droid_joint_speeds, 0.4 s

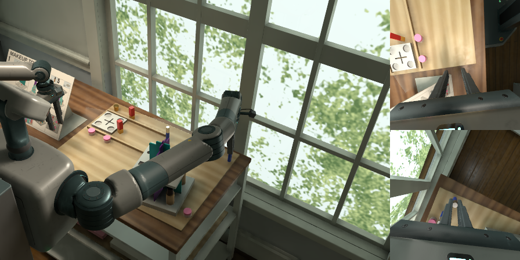R joints 91 23 -106 42 -82 80 -87, 815 -323 89, 2 -8 -100, -96 -26 0, 14. L joints 95 69 -96 120 94 -83 -39, 495 360 138, 0 -10 -99, -100 0 0, 40. Torso joints 645. Base. Camera -517 -853 1372, 68 36 -64, 50 -86 5

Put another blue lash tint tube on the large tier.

[0.32, 0.30, -0.04, 0.99, 0.01, 0.11, 0.64, 0.93, 0.00, 0.00, 0.00, 0.00, 0.00, 0.00, 0.00, 0.69, 0.000, 0.000, 0.000, 0.000]
